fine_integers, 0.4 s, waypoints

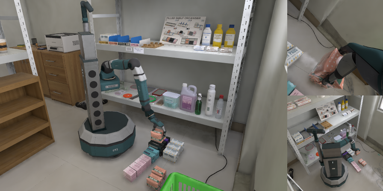R 313 -523 350, -5 -12 -99, 53 -85 8, 83, tips 15 -9 124, 21 89 125, 5 90 125. Base. Camera -311 -1660 1253, 36 84 -40, 92 -40 -1
31255,-52300,34989,29193,8291,-1185,8336,1500,-876,12351,2068,8894,12496,451,9025,12549,0,0,0

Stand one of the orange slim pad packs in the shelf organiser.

30600,-47258,46193,28307,8348,-885,6813,1487,-296,12481,2062,8460,12517,438,8727,12503,7,0,1
